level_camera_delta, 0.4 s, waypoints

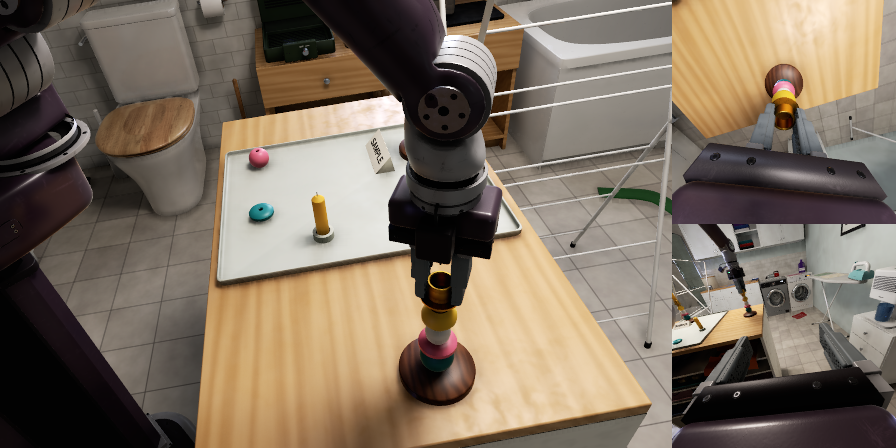R -574 384 81, 100 7 1, 1 -2 -100, 94. L 70 399 352, 0 100 0, 93 0 -37, 27. Base. Camera 565, -7 65 76, 99 10 0

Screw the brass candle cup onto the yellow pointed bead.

R500500500500500500500 L499505501500600500473 B500500500
